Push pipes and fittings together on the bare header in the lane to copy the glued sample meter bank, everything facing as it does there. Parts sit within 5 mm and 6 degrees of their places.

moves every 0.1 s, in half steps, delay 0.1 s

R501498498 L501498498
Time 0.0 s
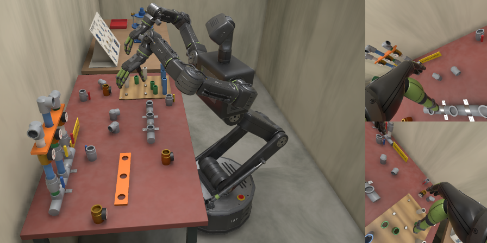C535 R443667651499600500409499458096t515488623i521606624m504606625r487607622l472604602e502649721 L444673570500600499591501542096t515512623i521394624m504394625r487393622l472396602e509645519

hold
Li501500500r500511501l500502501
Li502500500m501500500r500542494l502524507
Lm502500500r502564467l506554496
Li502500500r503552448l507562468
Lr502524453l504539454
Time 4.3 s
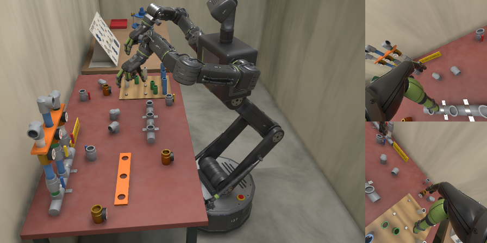C535 R443668651500600500409500459096t515488623i524605624m506606625r490540566l479539560e499642725 L444673570500600499591501542096t515512623i524395624m506394625r490460566l479461560e506631515

Re519456505 L503498500e496484499
Re516458502 Le496484499
Re513460503 Le496484499
Re512462501 Le496486499
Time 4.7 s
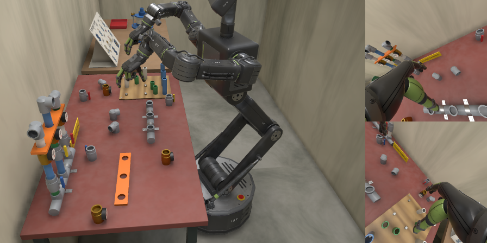C535 R443668651500600500409500459096t515488623i524605624m506606625r490540566l479539560e503632726 L444673570500600499591501542096t515512623i524395624m506394625r490460566l479461560e505628514

Re510464500 Le496486499
Re507466501 Le497486500
R504496498e506468502 Le497486500
R504496498e504470501 Le497486500
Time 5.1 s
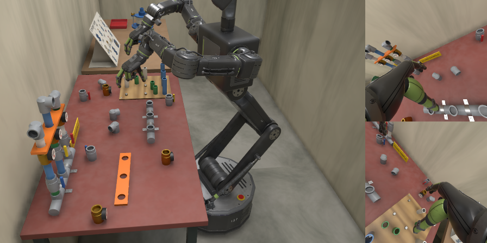C535 R443668651500600500409500459096t515488623i524605624m506606625r490540566l479539560e505625726 L444673570500600499591501542096t515512623i524395624m506394625r490460566l479461560e505625514

Re504472501 Le497488500
Re503474500 Le497490500
Re503476500 Le497490500
Re502480501 L503496500e497490500
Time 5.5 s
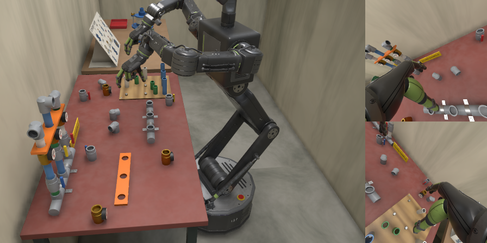C535 R443668651500600500409500459096t515488623i524605624m506606625r490540566l479539560e505619726 L444673570500600499591501542096t515512623i524395624m506394625r490460566l479461560e504622513

R504496498e500482500 Le497492500
Re500482500 Le497492500
hold
Re500488500 L504496498e499494502
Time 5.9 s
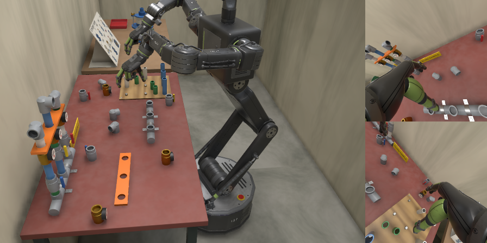C535 R443668651500600500409500459096t515488623i524605624m506606625r490540566l479539560e505615726 L444673570500600499591501542096t515512623i524395624m506394625r490460566l479461560e504620513

Le498494503
hold
hold
hold
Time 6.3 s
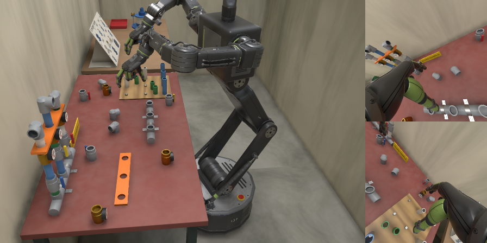C535 R443668651500600500409500459096t515488623i524605624m506606625r490540566l479539560e505613726 L444673570500600499591501542096t515512623i524395624m506394625r490460566l479461560e504619513

L503496500
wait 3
R502496497498500499500
R505498491494502498500
R505498487489504494500
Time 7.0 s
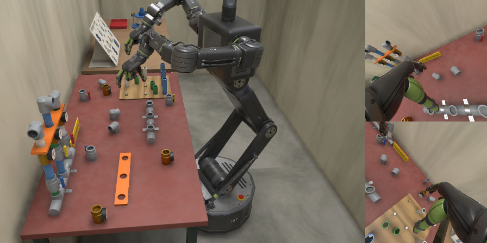C535 R443668651500600500409500459096t515488623i524605624m506606625r490540566l479539560e505613726 L444673570500600499591501542096t515512623i524395624m506394625r490460566l479461560e504619513

R509500482483506489500
R510498475477508487500
R510496467472512483500
R511494463469514481500
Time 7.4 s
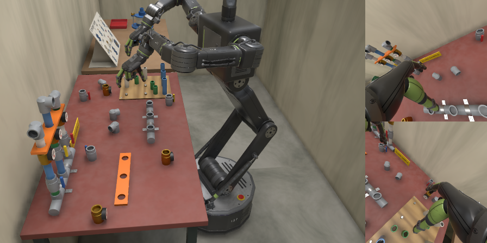C535 R444668646507599487407501463096t515488623i524605624m506606625r490540566l479539560e505614726 L444673570500600499591501542096t515512623i524395624m506394625r490460566l479461560e504619513

R511492460464516477500
R509486456458518472500
R504480452453522469500
R499474453450526466500
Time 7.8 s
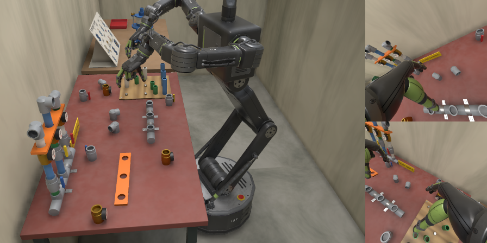C535 R446666637520589460404509472096t515488623i524605624m506606625r490540566l479539560e503616726 L444673570500600499591501542096t515512623i524395624m506394625r490460566l479461560e504619513

R494466452447530461500
R486460456443534456500
R475454460440538453500
R465450467437540451500
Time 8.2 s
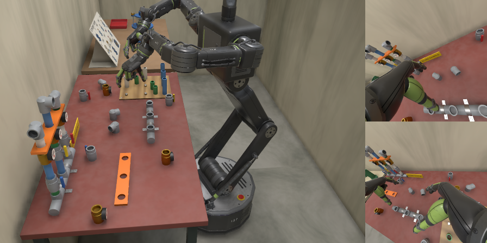C535 R445658625529558424406530486096t515488623i524605624m506606625r490540566l479539560e501618726 L444673570500600499591501542096t515512623i524395624m506394625r490460566l479461560e504619513

R452448477435544447500
R439448490435548444500
R428454505433548440500
R418462517431550439500
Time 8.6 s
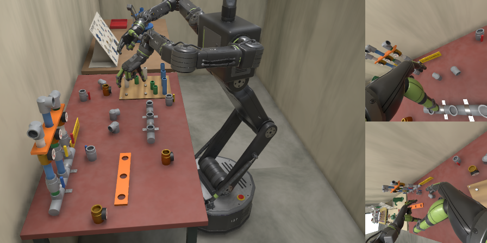C535 R433646620512505401421561493096t515488623i524605624m506606625r490540566l479539560e498621725 L444673570500600499591501542096t515512623i524395624m506394625r490460566l479461560e504619513

R410470531432552437500
R407484544434552438500
R407496554436552440500
R412506561439550442500
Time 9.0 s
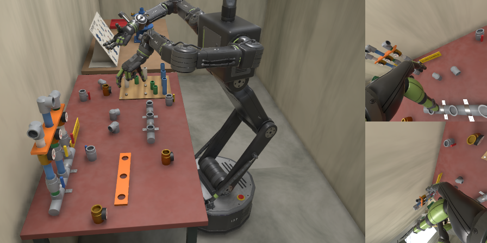C535 R412638627466460415452585479096t515488623i524605624m506606625r490540566l479539560e494625724 L444673570500600499591501542096t515512623i524395624m506394625r490460566l479461560e504619513

R419514561442546444500
R428520560445544447500
R436524556448540449500
R442524551450536453500
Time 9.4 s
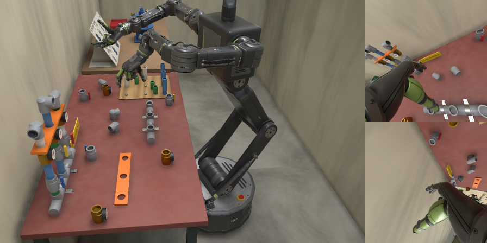C535 R391641642423454455477585453096t515488623i524605624m506606625r490540566l479539560e490629723 L444673570500600499591501542096t515512623i524395624m506394625r490460566l479461560e504619513

R451520543450532456500e480512490
R457520535454528459500e480510490
R462518529454524462500e477506487 Le499498504
R467520520454522462500e477508487
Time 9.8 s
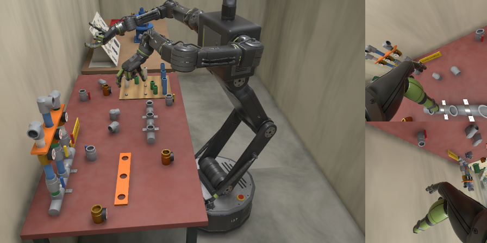C535 R378647654404474490489568428096t515488623i524605624m506606625r490540566l479539560e486631720 L444672570499600499591501542096t515512623i524395624m506394625r490460566l479461560e504618513

R472514516454520462500e479508488
R478518508454518462500e477508487
R483514502454516462500e475504486
R487510495454514464500
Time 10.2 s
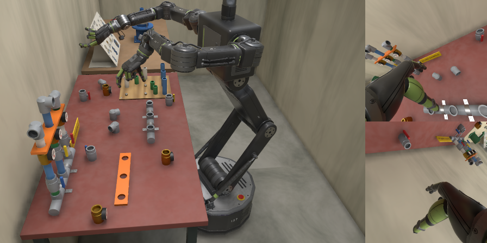C535 R371653659401504510493542410096t515488623i524605624m506606625r490540566l479539560e482633717 L444673570500600499591501542096t515512623i524395624m506394625r490460566l479461560e504619513

R489508489454512464500
R491504483456510466500
R494500482456510466500
R498498480457508464500e478494486
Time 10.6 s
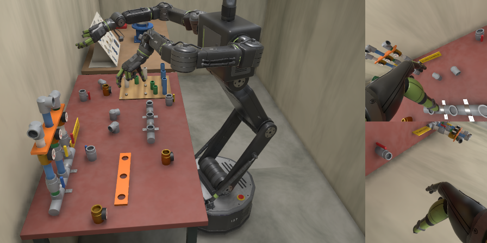C535 R368657657407534512491511401096t515488623i524605624m506606625r490540566l479539560e477634714 L444673570500600499591501542096t515512623i524395624m506394625r490460566l479461560e504619513

R499498479460508464500e478490483
R502496481460508461500
R507506485463506453500
R515514494469506445500e479498481
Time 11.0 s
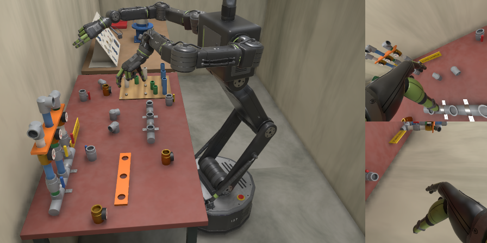C535 R368659652421562502484483403096t515488623i524605624m506606625r490540566l479539560e473633711 L444673570500600499591501542096t515512623i524395624m506394625r490460566l479461560e504619513

R522520504479506446500e482492484
R527522514490504451500e485492486
R531524519496502456500
R531524522501504460500
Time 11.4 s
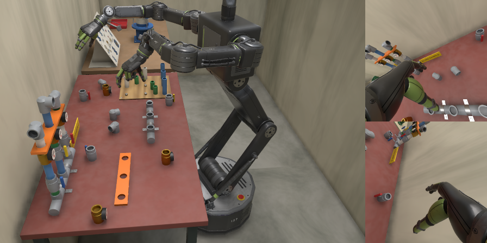C535 R372664653451587493471476407096t515488623i524605624m506606625r490540566l479539560e470632708 L444673570500600499591501542096t515512623i524395624m506394625r490460566l479461560e504619513

R532522525504504462500
R530518523505504468500
R528514522505504471500
R528510522505504474500
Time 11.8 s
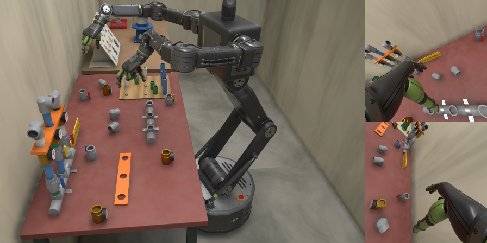C535 R380670658477597494463486408096t515488623i524605624m506606625r490540566l479539560e468631706 L444673570500600499591501542096t515512623i524395624m506394625r490460566l479461560e504619513

R525508520504504478500
R522506517505504481500
R517504514504502485500
R513500510503502490500
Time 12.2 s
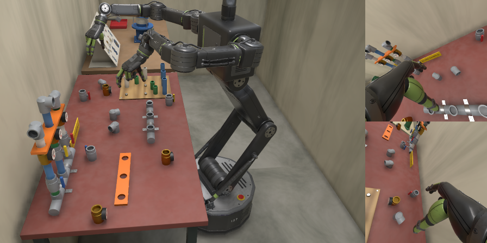C535 R385673663494600498459496409096t515488623i524605624m506606625r490540566l479539560e467630705 L444673570500600499591501542096t515512623i524395624m506394625r490460566l479461560e504619513

R511500506503502492500
R509498502
hold
R503496500500500500500
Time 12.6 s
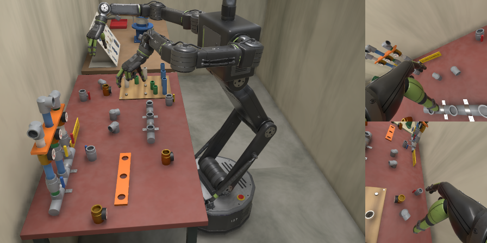C535 R387674665500600500458500409096t515488623i524605624m506606625r490540566l479539560e467630705 L444673570500600499591501542096t515512623i524395624m506394625r490460566l479461560e504619513

hold
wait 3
R507496498
R507494498
hold
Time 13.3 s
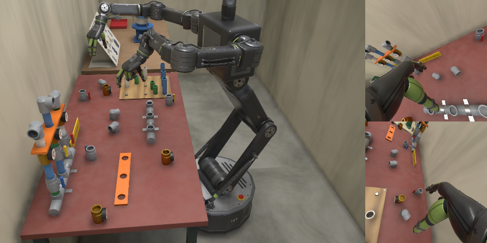C535 R388673664500600500458500409096t515488623i524605624m506606625r490540566l479539560e467630705 L444673570500600499591501542096t515512623i524395624m506394625r490460566l479461560e504619513

hold
hold
R516506500t500510501i500486501m500489500 L507500508500504500500t500490501i500514501m500511500
R530518501500498500500t500512501i500485501m500488500 L512504520500512500500t500488501i500515501m500512500
R550536504500496500500t500513501i500487500m500488500 L522508537502522501500t500487501i500513500m500512500
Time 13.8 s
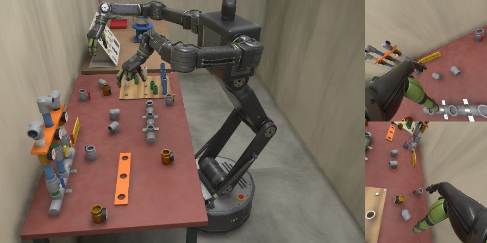C535 R389674664500600500458500409096t515490624i524602625m506604625r490540566l479539560e468630706 L444673571500600499591501541096t515510624i524398625m506396625r490460566l479461560e504619513

R569552503500496500500t500512500i500489500m500488500 L529510551502530501500t500488500i500511500m500512500
R580562504500496500500t500513500i500488500m500488500 L531512557500534500500t500487500i500512500m500512500
R582566506498494499500t500512500i500488500m500488500 L530514562500536500500t500488500i500512500m500512500
R580570504498494499500t500511500i500495500m500489500 L532516563502538501500t500489500i500505500m500511500
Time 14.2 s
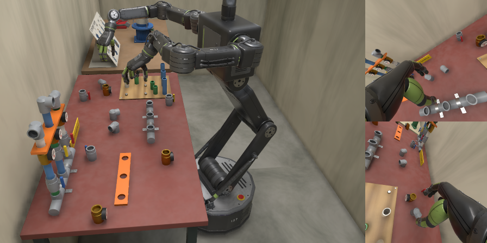C535 R402685666500600501461501408064t515507624i524584626m506587625r490540566l479539560e478632715 L449676581499600499598501522064t515493624i524416626m506413625r490460566l479461560e502621515

R576570503498496499500t500504500i500496500m500495500 L533516561503538500500t500496500i500504500m500505500e491506518
R564562502500496500500t500503500m500495500 L533516561501538498500t500497500m500504500
R552550502500496500500t500499500i500499500m500499500 L532516560500538500500t500501500i500501500m500501500
R533536500t500507499i500496499m500495499r500500499l500500499 L532516563502538501500t500493499i500504499m500505499r500500499l500500499
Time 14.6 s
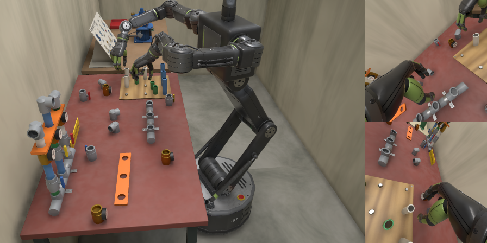C535 R417700667500600500464500407047t515515624i524577625m506578625r490540566l479539560e488631721 L455680595500600500600500493047t515485624i524423626m506422625r490460566l479461560e500623519

R516524500t500502500i500499500m500499500r500499500l501500500 L532516563502536501500t500498500i500501500m500501500r501500500
R508510499500498500500t500507499i500496499m500496499r500500499l500500499 L532516563502536501500t500492499i500504499m500504499r500500499
Rt500499500i500502500m500501500r500500501l500500501e500500500 L532516560501538498500t500501500i500498500m501499500r500500501e489544527
L532516560501538498500e492568527
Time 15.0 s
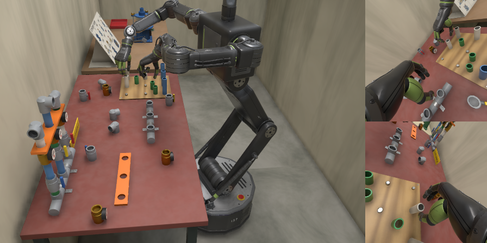C535 R421706667500600500465500406040t515519624i524574625m506575625r490540566l479539559e489631722 L461684609499600500594501466040t515481624i524426625m506425625r490460565l479461559e498626525

L532518560502536501500l500500501e493560532
L530518562502536501500e495558539
L532518563502538501500e495544542
L533518561502538501500e495528542
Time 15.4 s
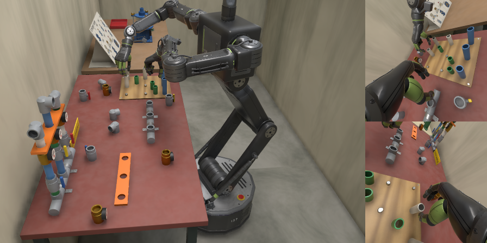C535 R422706667500600500466500406042t515519624i524576625m506575625r490540566l478539560e489631722 L467688623500600500581500441042t515482624i524424625m507425625r490460566l478461560e496639531

L532520560502536501500e498536542
L530520559501536498500e500542548
L531522557501536498500e501532544
L526520551502532501500e504530541
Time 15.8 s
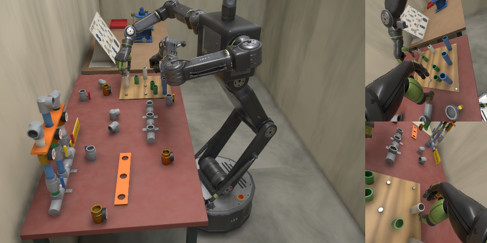C535 R422706667500600500466500406042t515518624i524576625m506575625r490540566l478539560e489631722 L474693637501600500561499421042t515482624i524424625m507425625r490460566l478461560e495647541

L520520539502526501500e507538536
L514514524502516501500e506528525
L510510513500510500500
hold
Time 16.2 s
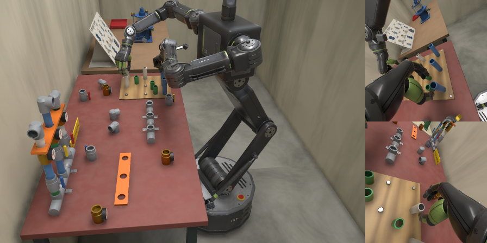C535 R421706667500600500466500406042t515518624i524576625m506575625r490540566l478539560e489631722 L478698646500600500544500410042t515482624i524424625m507425625r490460566l478461560e496653548

L503500500
L501498498502500501500
hold
L504498498
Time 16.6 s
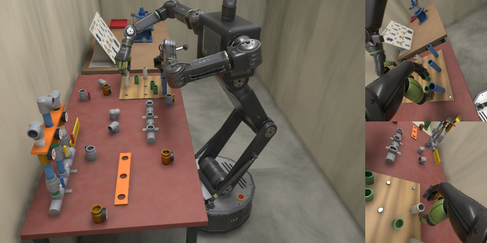C535 R421706667500600500466500406042t515518624i524576625m506575625r490540566l478539560e489631722 L478699647501600500542500409042t515482624i524424625m507425625r490460566l478461560e496653548

hold
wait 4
L504496498
hold
hold
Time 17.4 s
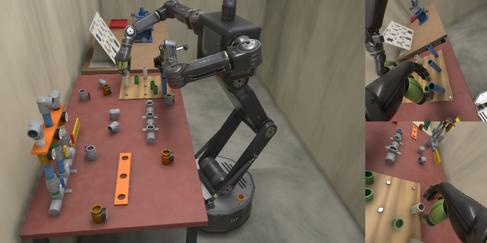C535 R421706667500600500466500406042t515518624i524576625m506575625r490540566l478539560e489631722 L478698646500600500542500409042t515482624i524424625m507425625r490460566l478461560e496654548

hold
L501508498e503510505
L501518498e509526505
L502532497e517544508
